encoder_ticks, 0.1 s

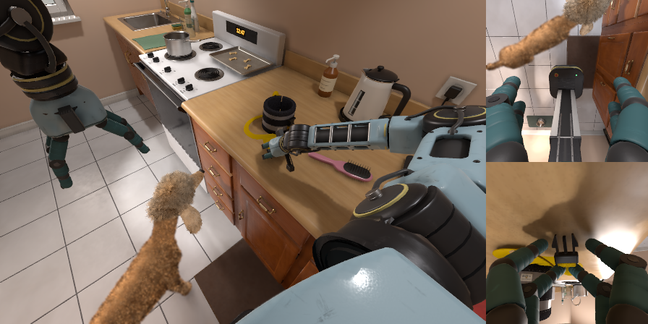R joints 22 88 -53 106 -142 36 155, 490 -477 215, 61 -18 -77, 28 96 0, 45, tips 19 -31 131, 19 31 131, -19 10 131, -19 -10 131. L joints 113 10 -93 74 -69 98 -25, 472 -1 494, 0 0 -100, 0 -100 0, 112, tips 19 66 131, 19 -66 131, -19 -66 131, -19 66 131. Torso joints 795. Camera 111 -43 767, 53 -41 -74, -61 -79 0
2302,3046,1450,3256,437,2452,3807,45,19,-31,131,19,31,131,-19,10,131,-19,-10,131,3336,2161,995,2893,1269,3158,1767,112,19,66,131,19,-66,131,-19,-66,131,-19,66,131,795

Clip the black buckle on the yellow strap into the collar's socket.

2301,3047,1449,3257,430,2450,3813,45,19,-31,131,19,31,131,-19,7,130,-19,-6,130,3336,2162,995,2893,1268,3158,1767,112,19,66,131,19,-66,131,-19,-66,131,-19,66,131,795
